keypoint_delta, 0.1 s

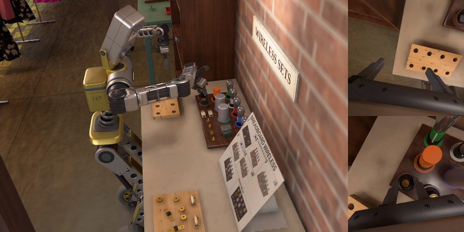R 79 1141 1833, 29 91 29, 71 0 -70, 40. L -127 1024 2002, 0 100 0, 9 0 -100, 110. Base. Camera 1216, -4 58 82, 100 7 0

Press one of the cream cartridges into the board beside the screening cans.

R499471494500500499499500499 L500500500 B500500500
